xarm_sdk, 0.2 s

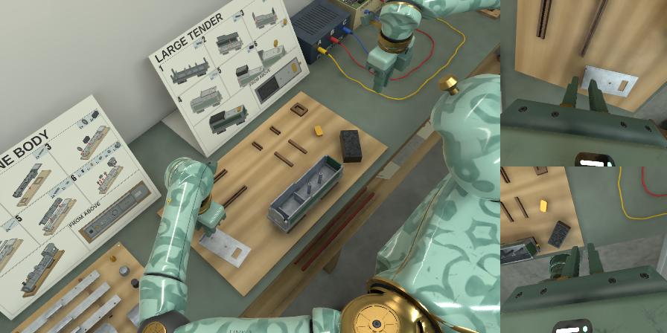R 415 -279 178, 0 1 -100, 2 -100 -1, 16. L 500 234 45, 0 0 -100, -98 -21 0, 20. Base. Camera 88 438 948, 42 -36 -83, -70 -71 -4
right.set_servo_cartesian([415.4, -278.9, 178.3, -179.7, 0.2, 1.1])
right.set_gripper_position(126)
left.set_servo_cartesian([499.8, 233.8, 44.6, 180.0, -0.1, -78.1])
left.set_gripper_position(156)
base.move(0.0, 0.0, 0.0)

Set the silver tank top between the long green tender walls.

right.set_servo_cartesian([415.4, -278.8, 178.3, -179.7, 0.2, 1.1])
left.set_servo_cartesian([500.2, 233.7, 31.6, 179.9, -0.1, -78.1])
